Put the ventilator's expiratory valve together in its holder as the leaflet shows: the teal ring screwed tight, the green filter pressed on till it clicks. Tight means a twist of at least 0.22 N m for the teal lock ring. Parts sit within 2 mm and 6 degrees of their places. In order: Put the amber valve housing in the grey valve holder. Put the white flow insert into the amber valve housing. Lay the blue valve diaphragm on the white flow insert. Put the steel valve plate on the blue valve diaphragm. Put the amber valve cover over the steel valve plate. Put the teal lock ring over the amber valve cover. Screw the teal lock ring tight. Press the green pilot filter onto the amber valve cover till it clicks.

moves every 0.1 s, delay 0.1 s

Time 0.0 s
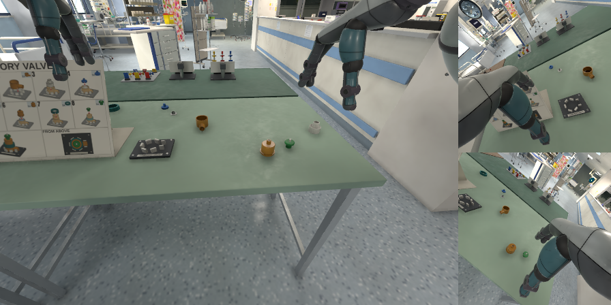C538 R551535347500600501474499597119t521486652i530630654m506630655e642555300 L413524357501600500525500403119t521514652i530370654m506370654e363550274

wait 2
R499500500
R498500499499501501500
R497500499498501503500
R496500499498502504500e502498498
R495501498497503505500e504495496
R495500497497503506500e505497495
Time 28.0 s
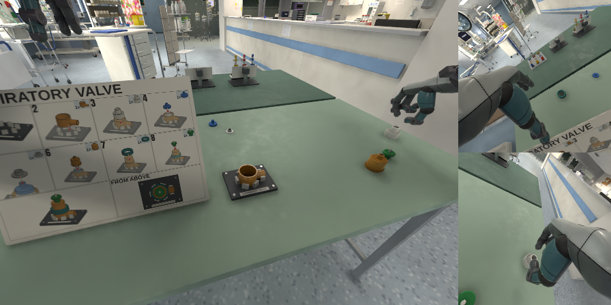C538 R654577391499600499507501600017t524532633i526584635m508554592e669539254 L413507357500600500525500403119t521514652i530370654m506370654e359527269

R510512506m500500501
R502508502
R500504501
hold
hold
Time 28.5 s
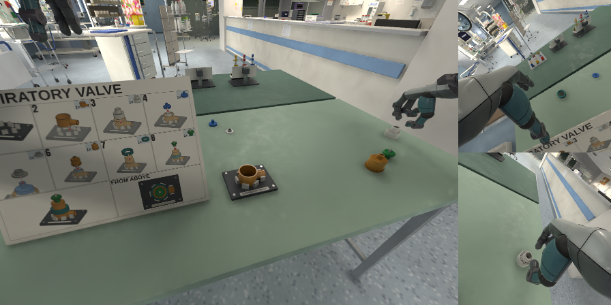C538 R657581393500600500507500600017t524532633i526584635m508554593e669539254 L413507357500600500525500403119t521514652i530370654m506370654e359527269

hold
R496504502
R494508503
R494513503
R496516502
R498515501
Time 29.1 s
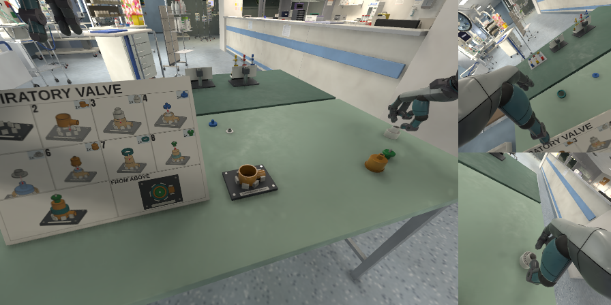C538 R654586394500600500507500600017t524532633i526584635m508554593e669539255 L413507357500600500525500403119t521514652i530370654m506370654e359527269

R499512500
R500507499
R500504499
hold
hold
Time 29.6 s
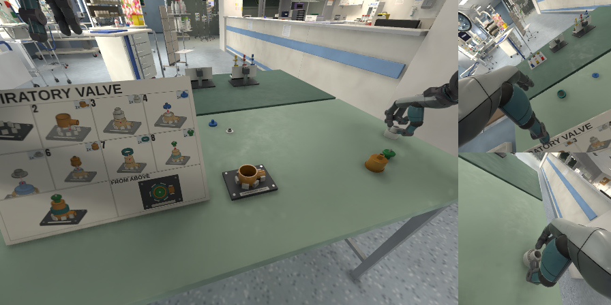C538 R654589394500600500507500600017t524532633i526584635m508554593e669539255 L413507357500600500525500403119t521514652i530370654m506370654e359527269

hold
Rt500504500i500497500
Rt500505500i500495500
hold
Ri501495500
Ri501495500
Rt500501500i501495500
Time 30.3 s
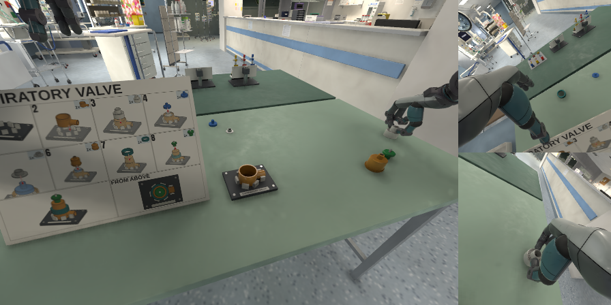C538 R654589394500600500507500600009t524536633i526578635m508554593e669539255 L413507357500600500525500403119t521514652i530370654m506370654e359527269

Rt500498499i500499499
Rt500501499i500499499m500500498
Rt500503498i500497498m500499496
Rt501505498
R500499500t501505498i501495498m500500496
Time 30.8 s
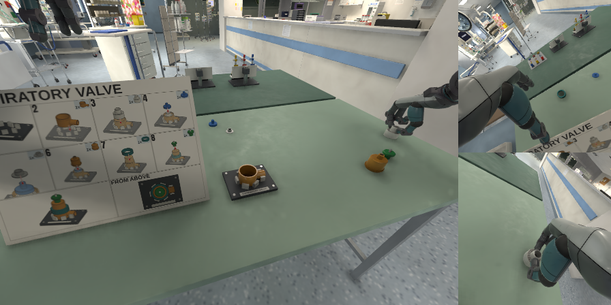C538 R654589394500600500507500600008t524537632i526577635m508553590e669539255 L413507357500600500525500403119t521514652i530370654m506370654e359527269

R500496500i501495498m500500496
R499493500m500500496
R499490500t500505499i501495498m500500496
R494484498500499500500m500500496
R487474495500498500500m500500496
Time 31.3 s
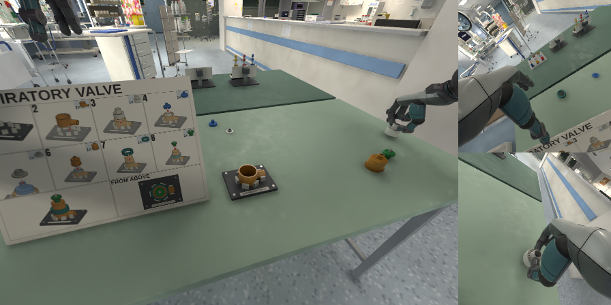C538 R653585394500600500507500600007t524537632i527576635m508554584e669539255 L413507357500600500525500403119t521514652i530370654m506370654e359527269

R474471490500494500500
R459477483500489500500m500501497
R447487479500485500500
R443494477499483501500e502503494 Le501500500
R443497477499483501500m500502498
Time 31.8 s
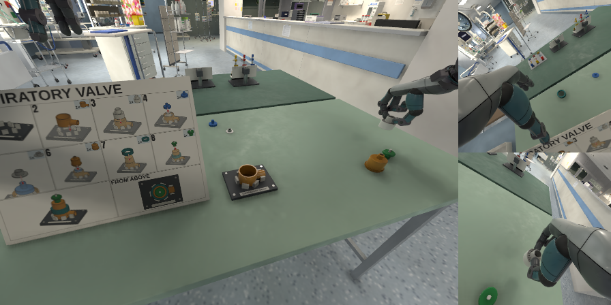C538 R632575385501600501487499599007t524537633i527576635m508554580e670538252 L413507357500600500525500403119t521514652i530370654m506370654e359527269

R443497477499483501500
R442499476499483501500
R442498476499483501500
R442498477499483501500
R442498477499483501500
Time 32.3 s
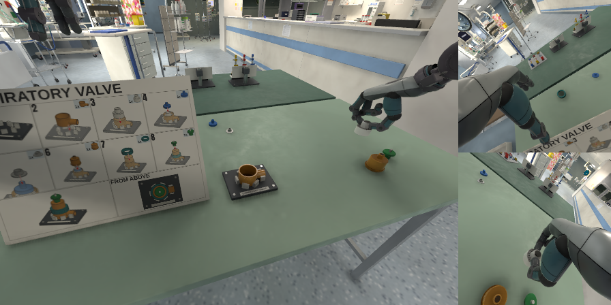C538 R599573372501600501455500589008t524537633i527576635m508556578e669538252 L413507357500600500525500403119t521514652i530370654m506370654e359527269

R442498477499483501500
R442498477499483501500
R441498477499484501500
R442498477499484501500
R442499476499483501500e491499525
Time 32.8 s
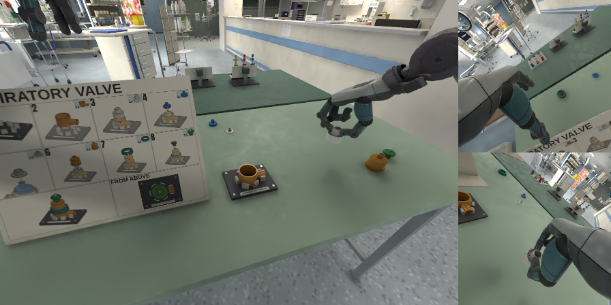C538 R572572361501600500434500575008t524537633i527576635m508556578e667538261 L413507357500600500525500403119t521514652i530370654m506370654e359527269

R442498477500483501500e489496526 Le498499499
R442497477500483501500e487496531
R442497476499483501500e484497534
R442499477499483501500e483497535
R442498477499483501500
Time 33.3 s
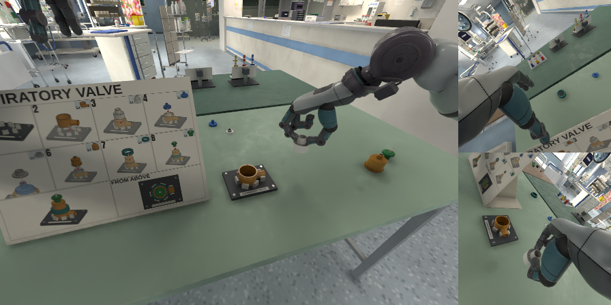C538 R542572348501600500414500551008t524537633i527576635m508556578e660537277 L413508357500600500525500403119t521514652i530370654m506370654e359527269

R442498477500484501500
R441499476500484501500
R447502478500487501500e473497537
R457506482499492500500e477496530
R471509488
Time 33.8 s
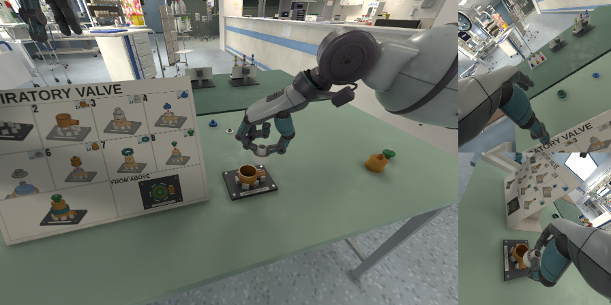C538 R515572337501600500404501529008t524537633i527576635m508556578e646536297 L413508357500600500525500403119t521514652i530370654m506370654e359527269

R484510493
R494509497
R498506499
hold
hold
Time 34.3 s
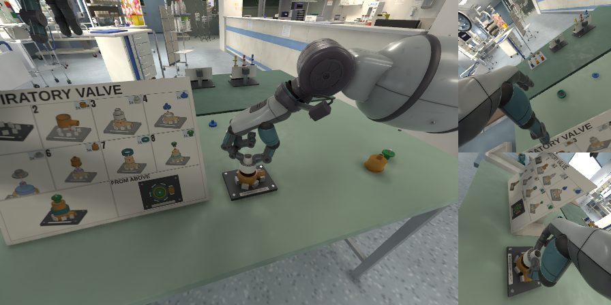C538 R510576335500600500404500529008t524537633i527576635m508556578e644537300 L413508357500600500525500403119t521514652i530370654m506370654e359527269

hold
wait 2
R501502500
R502504500
R502504500
R501503500t502505499
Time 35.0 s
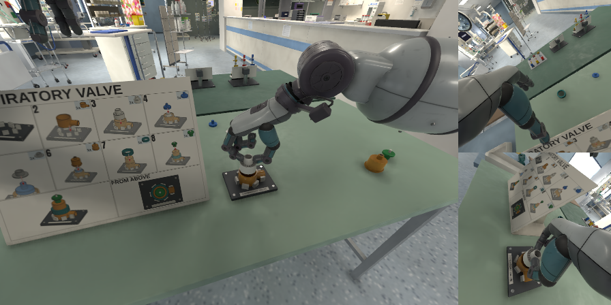C538 R511577336500600500404500529008t524537633i527576635m508556578e644537299 L413508357500600500525500403119t521514652i530370654m506370654e359527269

R500503500
R500504500
R500504500
R500504500
R500507500
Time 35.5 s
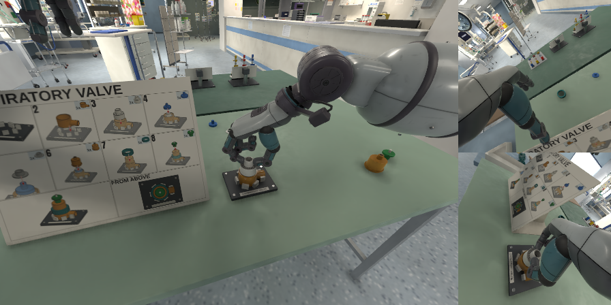C538 R511579336500600500404500529008t526537633i527576635m508556578e644538299 L413508357500600500525500403119t521514652i530370654m506370654e359527269

R500511500
R500513499
R500512499
R500509499
hold
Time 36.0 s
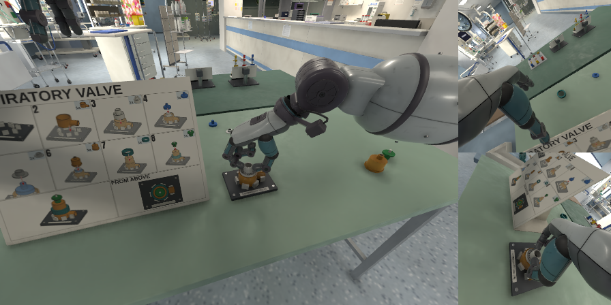C538 R511585335500600500404500529008t526537633i527576635m508556578e645540299 L413508357500600500525500403119t521514652i530370654m506370654e359527269

R500501500
hold
hold
Rt500502499i500497499
Rt500499500i500499500
Ri500501500
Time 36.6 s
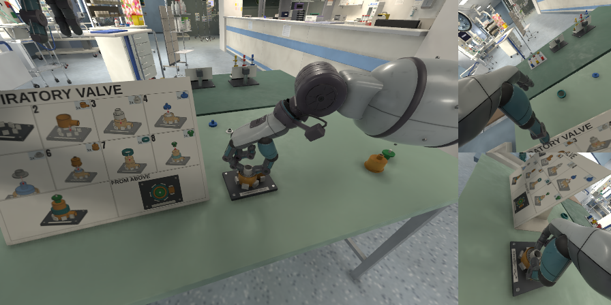C538 R511585335500600500404500529009t525536633i527576635m508556578e645540299 L413508357500600500525500403119t521514652i530370654m506370654e359527269

hold
Rt500499500i500502500
hold
Rt500494500i499506500m500500501
Ri499508500m500499506
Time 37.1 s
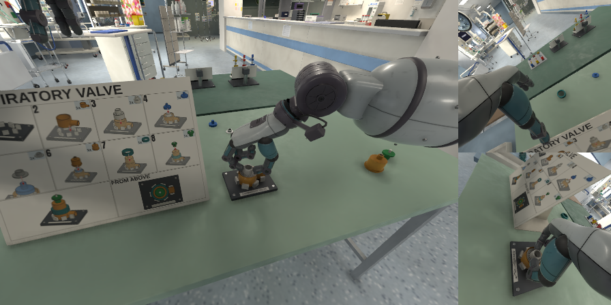C538 R511585335500600500404500529013t525534633i527579635m508556578e645540299 L413508357500600500525500403119t521514652i530370654m506370654e359527269

Rt499496500i498509500m500500507
Rt499500500i499507500m500500507
R500496501i499504501m500500507
R500488501m500499506
R499483503i500498501m500499505
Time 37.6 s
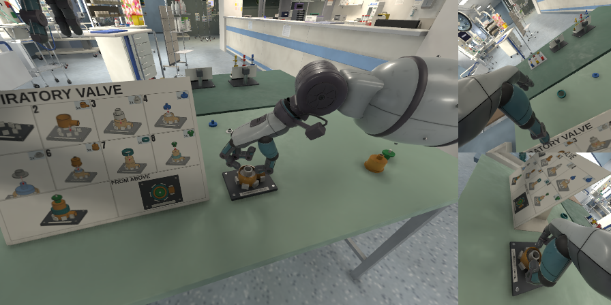C538 R511583336500600500404500529020t524531633i525589635m508555589e645540299 L413508357500600500525500403119t521514652i530370654m506370654e359527269

R497484506t500501500i501497500m500499503e496493505
R494489516500503500500i501497500e492494509
R490492530500508500500i500498500m500500501e487493514
R486495543500513500500m500500501
R482498553501516500500
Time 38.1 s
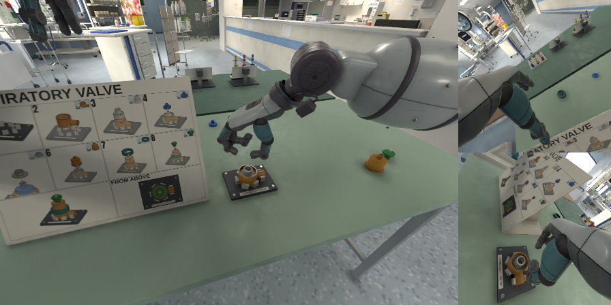C538 R506577350500600499409500541017t524532633i525585635m508554593e639536305 L413508357500600500525500403119t521514652i530370654m506370654e359527269

R480501559501518500500
R479501561501519500500e468495527
R479501561501519500500e467493526
R479500561502519500500e464495526
R480502561502519500500e463498525
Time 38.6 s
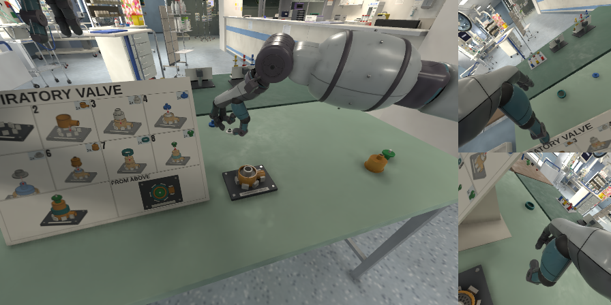C538 R496577378500600499425501566017t524532633i525585635m508554593e622535319 L413508357500600500525500403119t521514652i530370654m506370654e359527269

R480501562502519500500e461497524
R480501561502518500500e459498523
R479502561502519499500e455496522
R482507554502517499500e458499519
R485512543502513500500e466502514
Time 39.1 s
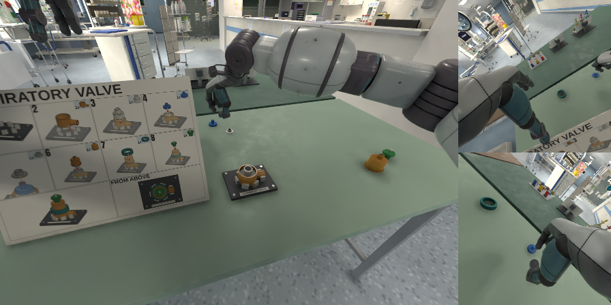C538 R486578409500600498450502587017t524532633i525585635m508554593e600533331 L413508357500600500525500403119t521514652i530370654m506370654e359527269

R491517529502508500500
R496515516
R499513505
R500507501
hold
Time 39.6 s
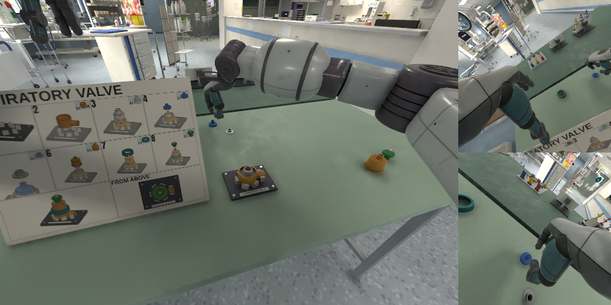C538 R484585417500600500456500590017t524532633i525585635m508554593e594536334 L413508357500600500525500403119t521514652i530370654m506370654e359527269

R500501500
hold
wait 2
R498505501t500503500i501496500
R496510501t500504500i501495500
R495515501
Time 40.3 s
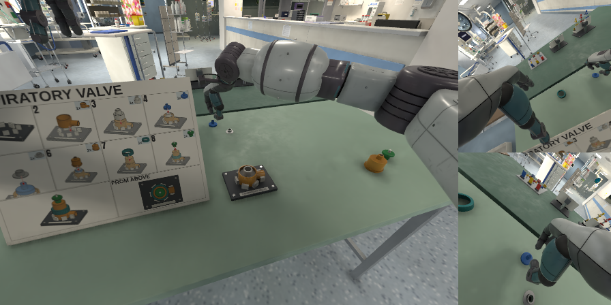C538 R483588418500600500456500590012t524535633i526581636m508554593e593537334 L413508357500600500525500403119t521514652i530370654m506370654e359527269

R496517501t500499500i500499500
R498516501t500501499i500498499m500500498
R499512500t499500500i500499500m500501500
R500507500t500499500m500500501
R500504500t500501499i500497499m500500499
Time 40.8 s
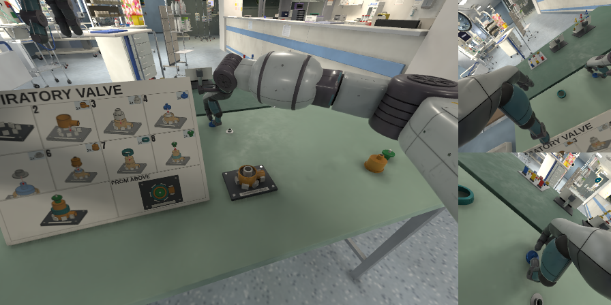C538 R482594418500600500456500590011t524535633i526579635m508555593e592541334 L413508357500600500525500403119t521514652i530370654m506370654e359527269

Rt500500501i500500499m500500501
Rt500502500i500501500
Rm500500501
Rt500501500
Rt500501500i500499500
Rt500504500i500495500
hold
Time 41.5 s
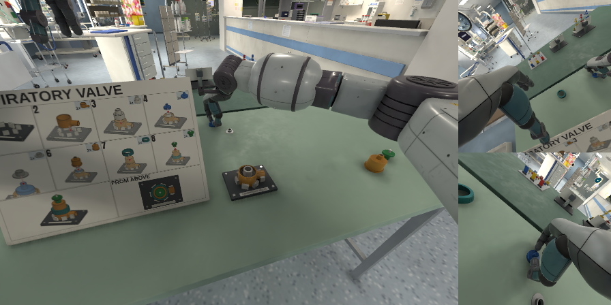C538 R482594418500600500456500590009t524537633i526579635m508555593e592541334 L413508357500600500525500403119t521514652i530370654m506370654e359527269

Rt500504500i501495500
Ri501495500
Rt500502500i501495500
Rt500503500i500495500
Rt500499500i499500500
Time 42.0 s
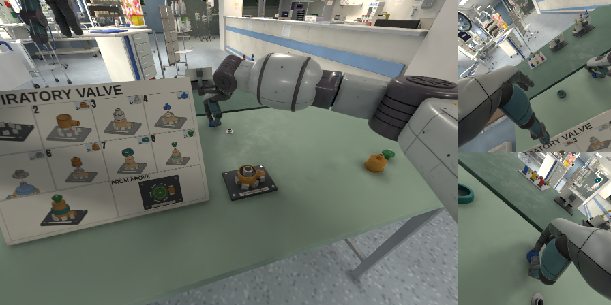C538 R482594418500600500456500590001t524541633i527572635m508554593e592541334 L413508357500600500525500403119t521514652i530370654m506370654e359527269

Rt500501499i500499499m500500499
Rt501503498i501497498m500499496
hold
R500498500t500504499i500496499m500500496
R500495499i500496499m500500496e499494501
